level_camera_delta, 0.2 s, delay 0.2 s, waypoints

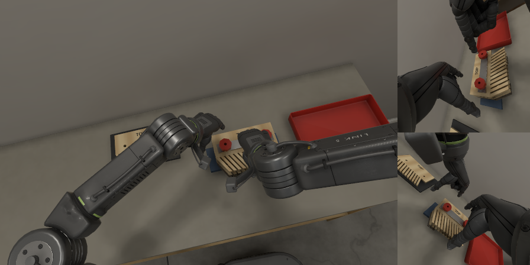R 48 577 211, 0 100 0, -23 0 97, 56, tips 13 -7 104, 13 85 105, 5 37 63, -9 34 55, -18 32 50. L -35 620 275, 0 100 0, -64 0 -77, 55, tips 13 7 104, 13 -85 105, 5 -37 62, -8 -34 55, -18 -32 50. Base. Camera 814, -10 90 43, 99 11 0

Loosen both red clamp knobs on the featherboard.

R525535537500468501473t500514501i500486501m500499498r500500499l500500500 L513519506500500500471t500485501i500513502m500500498r500500499l500499498 B500500500
